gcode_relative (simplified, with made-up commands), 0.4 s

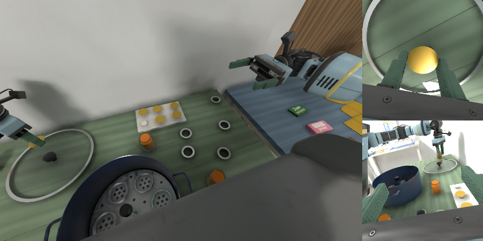R 459 -333 273, 0 100 0, 100 0 0, 110. L 567 369 110, 0 0 -100, -65 -76 0, 44. Base. Camera 187 -26 498, 58 -21 -78, -34 -94 0

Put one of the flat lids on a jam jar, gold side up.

T2 G91 G1 X-7.4 Y110.6 Z11.9 A0.1 B-0.2 C32.2 S39.9
